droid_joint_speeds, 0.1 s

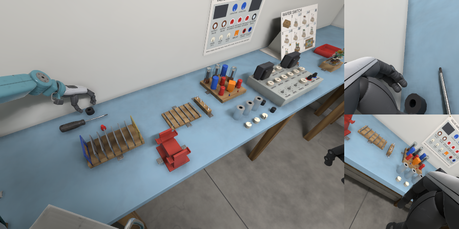R joints 79 94 -82 130 80 -46 9, 380 -337 192, 1 0 -100, 87 50 1, 18, tips 15 24 124, 15 70 125, 7 43 74. L joints 76 64 -103 51 136 -34 -53, 526 548 49, 0 0 -100, -96 26 0, 51, tips 15 -14 124, 24 -80 125, 7 -81 125. Torso joints 381. Base. Head 15 48. Camera 121 21 575, 65 17 -74, 26 -97 0

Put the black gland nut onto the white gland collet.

[0.00, -0.01, 0.00, 0.00, 0.00, 0.00, 0.00, 0.81, 0.000, 0.000, 0.000, 0.000, 0.000, 0.000, 0.000, 0.000, 0.000, -0.01, -0.01, 0.00, -0.02, 0.01, -0.01, -0.01, 0.46, 0.000, 0.000, 0.000, 0.000, 0.000, 0.000, 0.000, 0.000, 0.000, 0.000, 0.000, 0.000, 0.00, 0.00, 0.00]
